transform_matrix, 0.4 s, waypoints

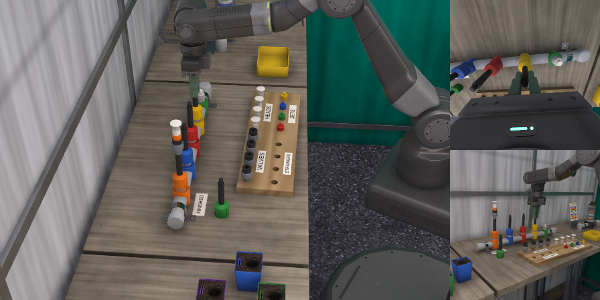R 642 230 147, 0 0 -100, 44 -90 0, 14. Base. Camera -189 1369 1063, 43 -66 -62, -84 -53 -1
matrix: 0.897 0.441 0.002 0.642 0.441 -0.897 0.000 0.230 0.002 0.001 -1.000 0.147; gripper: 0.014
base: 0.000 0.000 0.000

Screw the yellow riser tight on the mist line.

matrix: 0.913 -0.409 0.001 0.642 -0.409 -0.913 -0.002 0.230 0.002 0.002 -1.000 0.147; gripper: 0.008
